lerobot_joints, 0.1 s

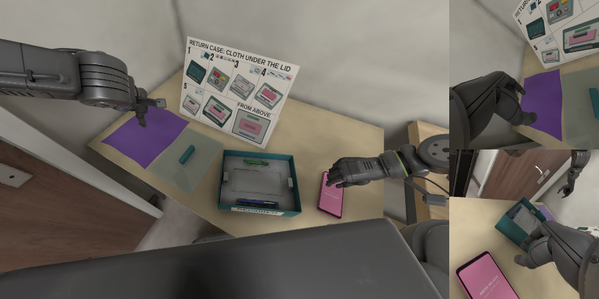R joints 85 119 -101 133 125 -61 -78, 241 -335 922, 2 10 -99, 24 97 11, 7, tips 13 25 105, 13 53 106, 6 36 62, -8 34 56, -18 33 50. L joints 137 41 -133 130 69 -67 89, 467 175 1026, 2 18 -98, -100 -4 -3, 27, tips 12 -12 104, 12 -66 105, 5 -36 62, -9 -34 55, -18 -33 50. Torso joints 693. Base. Camera 121 -10 1350, 54 -7 -84, -12 -99 0
{"right_j1.pos": 84.5, "right_j2.pos": 119.3, "right_j3.pos": -100.9, "right_j4.pos": 133.0, "right_j5.pos": 124.6, "right_j6.pos": -61.2, "right_j7.pos": -78.3, "right_grip.pos": 9, "right_thumb_x.pos": 12.8, "right_thumb_y.pos": 25.1, "right_thumb_z.pos": 104.8, "right_index_x.pos": 12.7, "right_index_y.pos": 53.4, "right_index_z.pos": 105.6, "right_middle_x.pos": 5.5, "right_middle_y.pos": 36.3, "right_middle_z.pos": 62.3, "right_ring_x.pos": -8.1, "right_ring_y.pos": 33.7, "right_ring_z.pos": 55.6, "right_little_x.pos": -17.5, "right_little_y.pos": 33.1, "right_little_z.pos": 49.8, "left_j1.pos": 137.1, "left_j2.pos": 40.6, "left_j3.pos": -133.1, "left_j4.pos": 130.5, "left_j5.pos": 69.0, "left_j6.pos": -67.5, "left_j7.pos": 89.2, "left_grip.pos": 33, "left_thumb_x.pos": 12.4, "left_thumb_y.pos": -11.9, "left_thumb_z.pos": 104.0, "left_index_x.pos": 12.0, "left_index_y.pos": -66.4, "left_index_z.pos": 105.1, "left_middle_x.pos": 5.3, "left_middle_y.pos": -36.4, "left_middle_z.pos": 62.0, "left_ring_x.pos": -8.7, "left_ring_y.pos": -34.1, "left_ring_z.pos": 55.2, "left_little_x.pos": -18.4, "left_little_y.pos": -32.9, "left_little_z.pos": 50.0, "t1.pos": 693.1, "forward.pos": 0.0, "left.pos": 0.0, "turn_left.pos": 0.0}

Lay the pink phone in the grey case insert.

{"right_j1.pos": 83.1, "right_j2.pos": 122.6, "right_j3.pos": -100.8, "right_j4.pos": 132.0, "right_j5.pos": 120.4, "right_j6.pos": -57.3, "right_j7.pos": -71.9, "right_grip.pos": 9, "right_thumb_x.pos": 12.6, "right_thumb_y.pos": 25.1, "right_thumb_z.pos": 104.9, "right_index_x.pos": 13.4, "right_index_y.pos": 54.0, "right_index_z.pos": 105.5, "right_middle_x.pos": 5.5, "right_middle_y.pos": 36.4, "right_middle_z.pos": 62.4, "right_ring_x.pos": -8.1, "right_ring_y.pos": 34.2, "right_ring_z.pos": 54.7, "right_little_x.pos": -17.3, "right_little_y.pos": 33.1, "right_little_z.pos": 49.9, "left_j1.pos": 137.5, "left_j2.pos": 40.7, "left_j3.pos": -133.0, "left_j4.pos": 130.4, "left_j5.pos": 69.5, "left_j6.pos": -67.5, "left_j7.pos": 88.8, "left_grip.pos": 33, "left_thumb_x.pos": 12.5, "left_thumb_y.pos": -11.8, "left_thumb_z.pos": 104.1, "left_index_x.pos": 12.1, "left_index_y.pos": -66.6, "left_index_z.pos": 105.1, "left_middle_x.pos": 5.3, "left_middle_y.pos": -36.3, "left_middle_z.pos": 61.5, "left_ring_x.pos": -8.7, "left_ring_y.pos": -34.1, "left_ring_z.pos": 55.3, "left_little_x.pos": -17.8, "left_little_y.pos": -32.8, "left_little_z.pos": 49.4, "t1.pos": 690.3, "forward.pos": -0.1, "left.pos": 0.1, "turn_left.pos": 0.0}
